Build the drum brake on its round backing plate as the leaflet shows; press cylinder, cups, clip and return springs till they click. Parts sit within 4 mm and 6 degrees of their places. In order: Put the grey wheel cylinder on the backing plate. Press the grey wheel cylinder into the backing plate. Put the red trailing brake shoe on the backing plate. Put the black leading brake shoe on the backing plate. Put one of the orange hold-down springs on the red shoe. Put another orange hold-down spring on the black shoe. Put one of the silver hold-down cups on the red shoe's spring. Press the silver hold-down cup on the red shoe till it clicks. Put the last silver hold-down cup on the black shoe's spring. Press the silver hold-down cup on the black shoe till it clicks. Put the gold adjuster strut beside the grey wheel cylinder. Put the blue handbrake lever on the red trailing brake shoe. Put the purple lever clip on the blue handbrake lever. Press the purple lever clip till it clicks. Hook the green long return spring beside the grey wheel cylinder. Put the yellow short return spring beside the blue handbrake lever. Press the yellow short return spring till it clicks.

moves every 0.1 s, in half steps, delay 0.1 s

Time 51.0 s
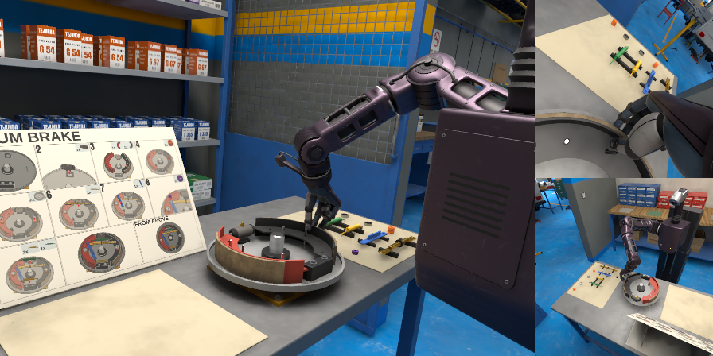C512 R532576476484598488567520571012t513526604i521551605m504551604r491536547l482535543e580491455

R501498498t500496500i499504501m501504501r500499504l500499503
R502498501t500495500i499504501r500498504l501498503
R501486498r500500505l501499504
R498466495t500496500
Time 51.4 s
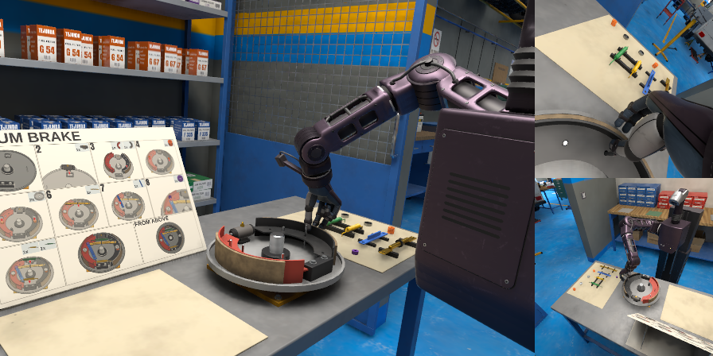C512 R533576476484598488567520571018t513524604i520554606m505555605r491534551l482533546e580491455

R510452506501492498500t500490500i500507500m500507500
R536454530503480497500r500500502
R561472553503466497500t500496500l500500501
R574492567503454497500t500501500
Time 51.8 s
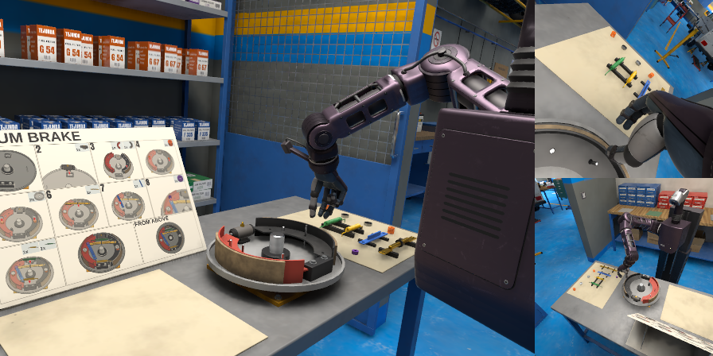C512 R537567480486598488561518577033t513515604i520561606m505561605r492534555l482533549e585487455

R579506571504444495500e602516524
R578512568506438496500e614540527
R577514566508434497500e627560523
R576512568510432497500e631570512
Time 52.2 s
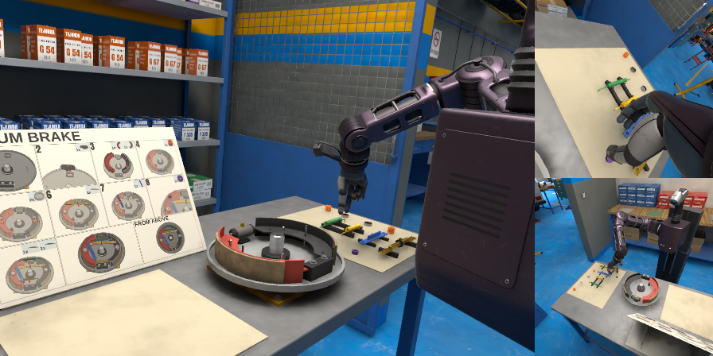C512 R553569494494599487526514595033t513517604i520562606m505562605r492534556l482532550e605490460

R578512568512430498500e627576500
R578512568511430500500e615572488
R580512569511430500500
R581514567508432501500
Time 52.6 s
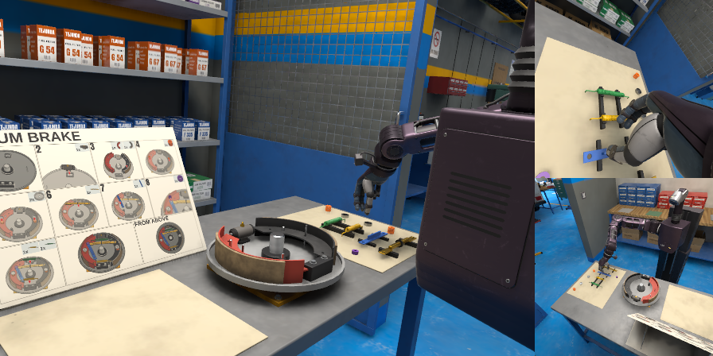C512 R570571509501600492478508597033t513517604i520562606m505562605r492534556l482532550e631504460

R579512566507436503500
R578512568507442503500
R572510566509450504500
R567510559507460503500
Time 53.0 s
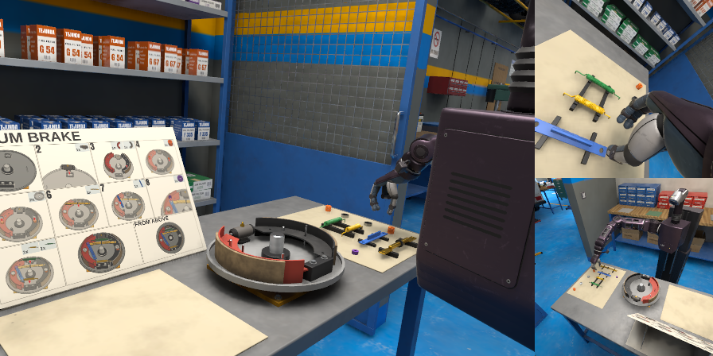C512 R586574523501600497439503579033t513517604i520562606m505562605r492534556l482532550e641512457

R551514544506470502500
R527520524504482502500
R510520508503492499500
hold
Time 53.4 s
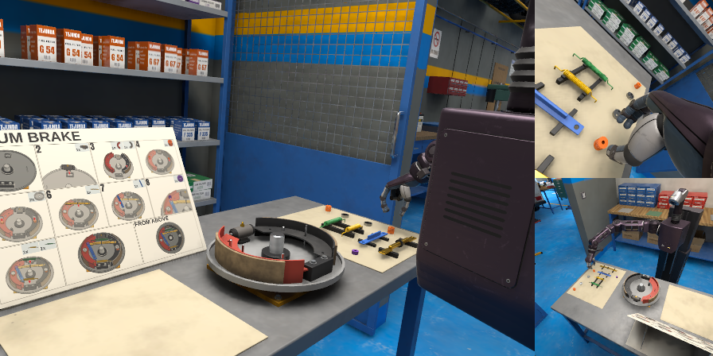C512 R595578532500600500426500567033t513517604i520562606m505562605r492534556l482532550e640519458

hold
hold
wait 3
R498498495
hold
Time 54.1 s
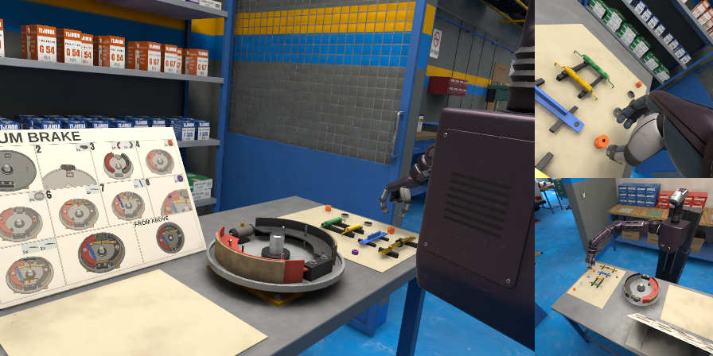C512 R595579532500600500426500567033t513517604i520562606m505562605r492534556l482532550e640520458

hold
hold
R499512497
R499528497
R500542496
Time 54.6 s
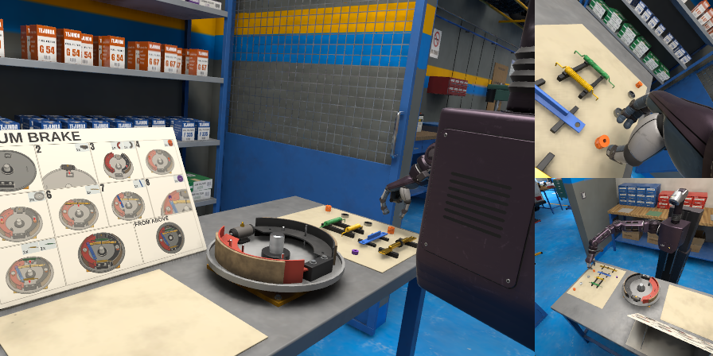C512 R595580531500600500426500567033t513517604i520562606m505562605r492534556l482532550e640520458

R499544497t500505500i500494500m500495500
R499538497
R499526497t500505500i500494500m500495500
R499514497t500504500i500494500m500495500
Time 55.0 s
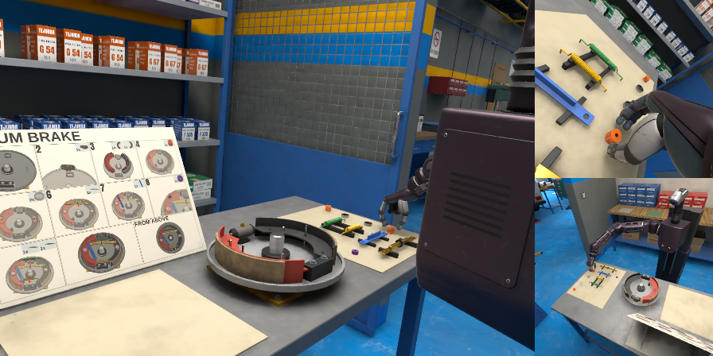C512 R595588531500600500426500567025t513520604i520557606m505558605r492534556l482532550e638525459

Rt500504500i500494500m500495500
Rt500504500i500493500m500495500
Rt500504500i500493500m500495500
Rt500499500i500498499m500495500
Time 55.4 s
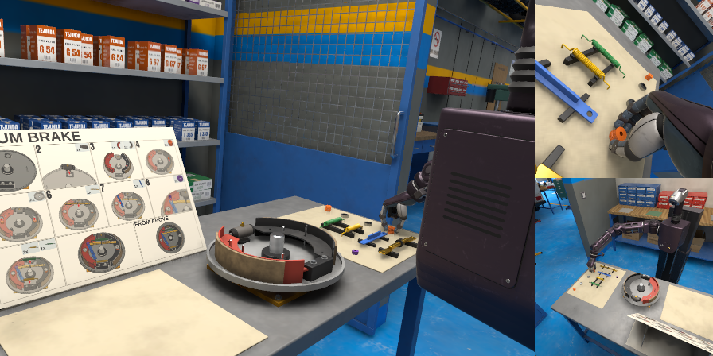C512 R595590531500600500426500567015t513524604i520551606m505553605r492534556l482532550e638526459

Rt500502500i499496499m500499500
Rt500507498i499495498m500499499r500500499l500500499
Rt501510498m500499499r500500497l501500498
Rm500498499
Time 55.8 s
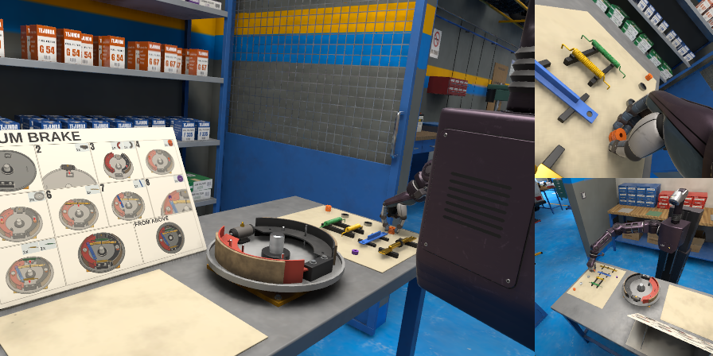C512 R595590531500600500426500567013t513523605i520548606m505550606r492534556l482532550e638526459

R499488497i499495499m500496499l501500498
R499470497m500496498r500500498l501500498
R488448487i498494498r500500498
R470434468
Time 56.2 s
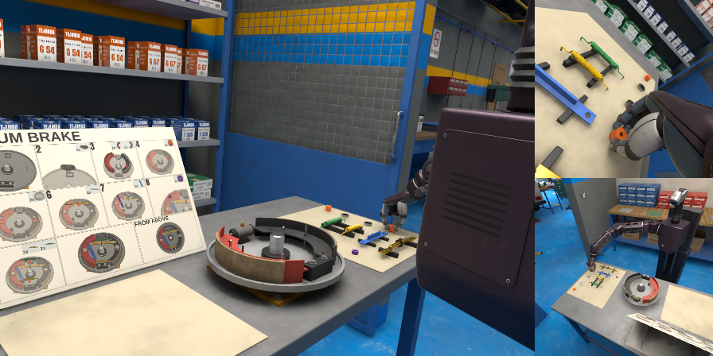C512 R595588531500600500426500567012t513525605i521548606m505551606r492534553l483532547e639524459

R448438447r500500498l500501498
R428456428t501509497
R418470419r500501498e509464493
R413476415l500501499
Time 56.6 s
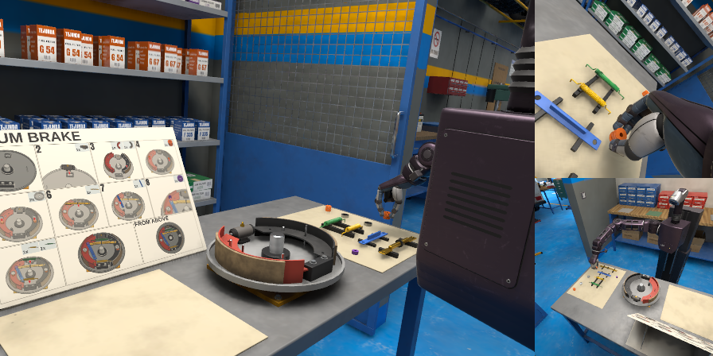C512 R586577522501600501426500567012t513524605i520548606m505550605r492534550l482533545e643517457

R413478415t501509498
R414478413
R415478416r500501499
R413478415
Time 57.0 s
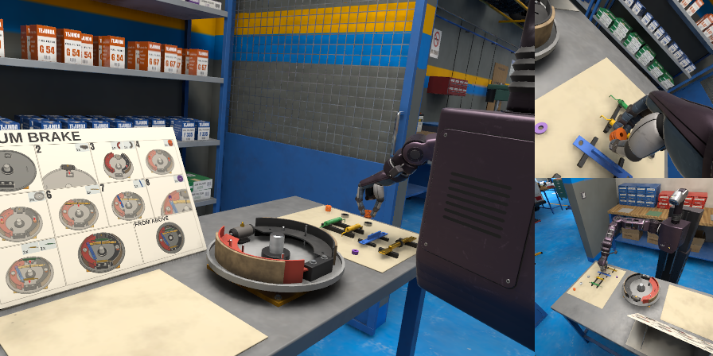C512 R569572505501600501426500567012t513524604i520548606m505550605r492535549l482534544e642512457

R415478416e455478516
R415478416
R415480416
R413482415
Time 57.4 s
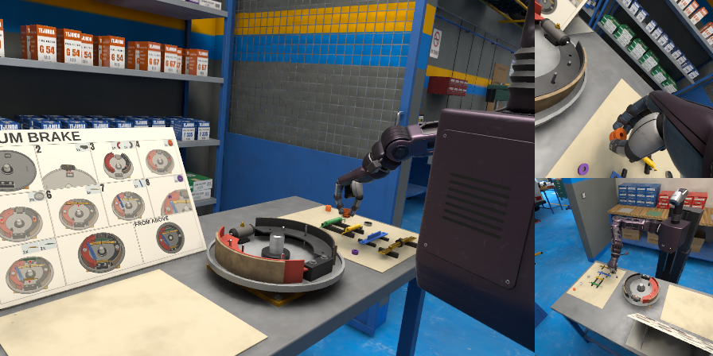C512 R551568489501600501426500567012t513524605i520548606m505550605r492536549l482534544e633508460

R412488415e420484517
R413492415e409484513
R414496413e404488508
R416498414e400494502
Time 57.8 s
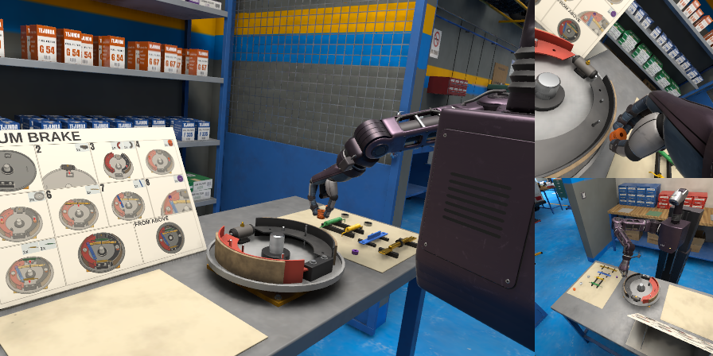C512 R534565472500600501426500567012t513524605i520548606m505550605r492536549l482534544e616505464

R414500413e396494497
R413498415e392498489
R412500415e388496478
R414500413
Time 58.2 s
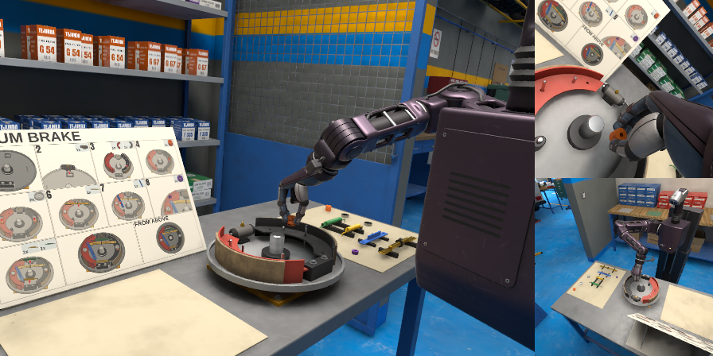C512 R516565455500600500426500567012t513524605i520548606m505550605r492536549l482534544e595503463

R419500418
R427500425499498502500
R443506443
R468516468
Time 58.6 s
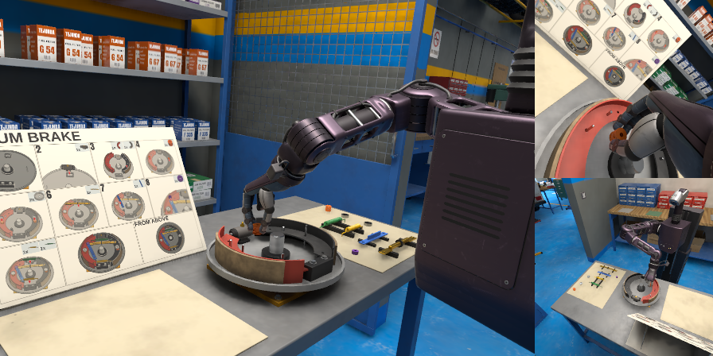C512 R500565439500600500426500567012t513524605i520548606m505550605r492536549l482534544e574504457

R488518487
hold
hold
hold
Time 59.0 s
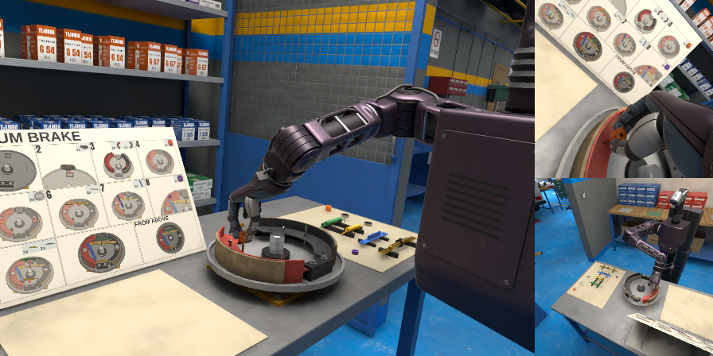C512 R495568434500600500425500567012t513524605i520548606m505550605r492536549l482534544e569506454

R499500497
Re497492497
hold
hold
R501500498
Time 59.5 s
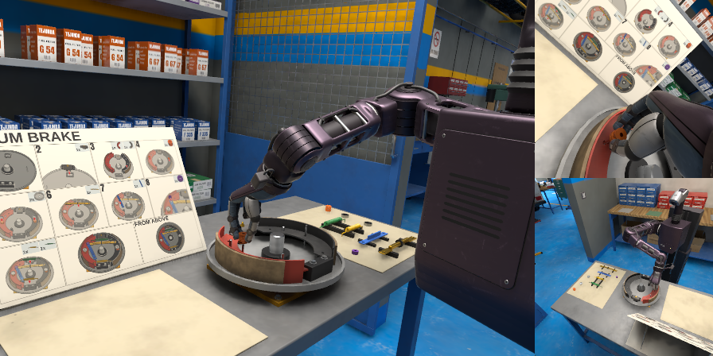C512 R495568434500600500425500567012t513524605i520548606m505550605r492536549l482534544e568506454

R501502498
R501506498
R501510498
R501518498
